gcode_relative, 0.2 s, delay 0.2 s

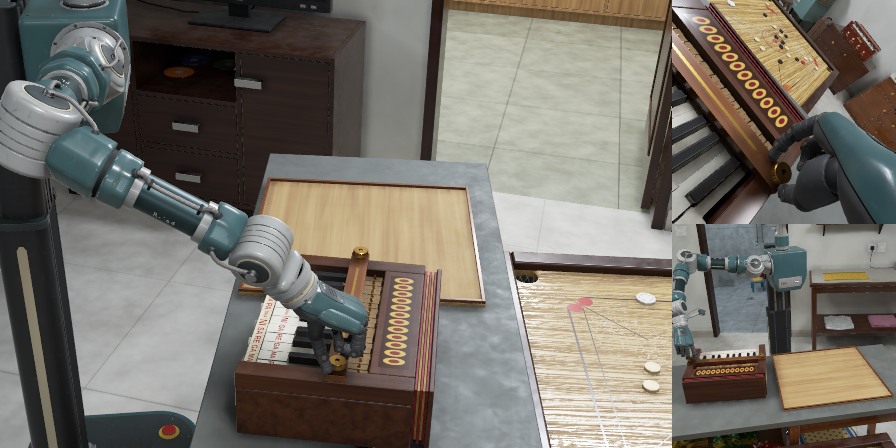R 417 -561 147, 1 -1 -100, 100 9 1, 8, tips 1 31 124, 29 62 126, 6 45 69, -10 42 62, -22 41 56. Base. Camera 259 -1616 960, 12 86 -49, 99 -13 2

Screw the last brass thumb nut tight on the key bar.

G91 G1 X0.0 Y0.0 Z0.0 A0.0 B0.0 C0.0 S0.0
M100 (thumb) 4.5 0.6 0.4
M100 (index) -2.2 -2.3 -0.8
